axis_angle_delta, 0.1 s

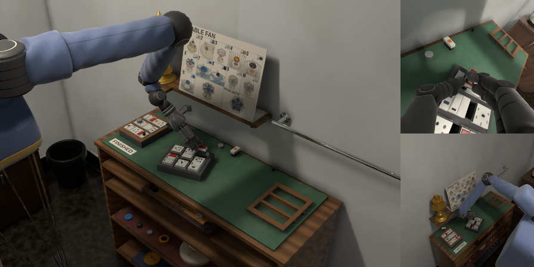R 787 -278 112, 22 -65 -73, -74 -60 31, 8, tips 0 -16 176, 15 8 174, -15 20 178. Base. Camera -388 -1335 1238, 62 55 -56, 66 -75 -1

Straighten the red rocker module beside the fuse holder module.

position: 0.0 0.3 -1.1; rotation: -0.94 0.34 0.01 2.4; gripper: 0.0; thumb: 0.0 0.9 -0.5; index: 0.0 0.0 0.0; middle: 0.0 -1.6 -0.6
base: 0.0 0.0 0.0
